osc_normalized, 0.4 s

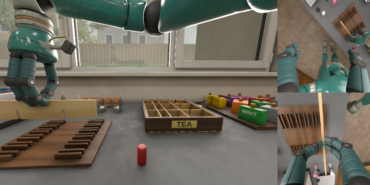R 488 -76 151, -6 7 -100, -72 69 9, 0, tips 0 -8 144, 12 7 146, -12 7 146. L 486 145 416, 0 0 -100, 0 -100 0, 126, tips 0 75 145, 12 -74 147, -12 -74 147. Base. Head -46 9. Camera 165 -66 204, 69 -71 -16, -72 -70 0

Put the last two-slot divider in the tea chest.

[-0.143, -0.504, 0.084, -0.013, 0.007, 0.269, 0.99, 0.000, 0.000, 0.000, 0.000, 0.000, 0.000, 0.000, 0.000, 0.000, 0.000, 0.000, 0.000, 0.000, 0.000, 0.000, -1.00, 0.000, 0.000, 0.000, 0.000, 0.000, 0.000, 0.000, 0.000, 0.000, 0.000, 0.000, 0.000, 0.000, 0.000]
